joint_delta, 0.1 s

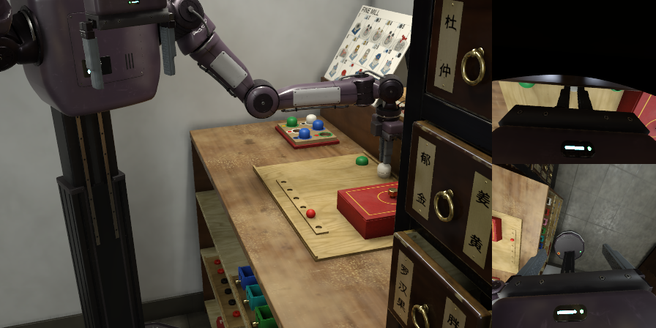R joints 148 9 -137 78 -77 62 140, 523 -125 1341, 0 0 -100, 0 -100 0, 110. L joints 23 31 53 57 -17 -95 24, 381 694 929, 0 0 -100, 91 -41 0, 13. Torso joints 852. Base. Camera 1257 -474 1521, -73 56 -39, 61 79 -4

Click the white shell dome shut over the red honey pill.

L501502498493501505500500 B500500500
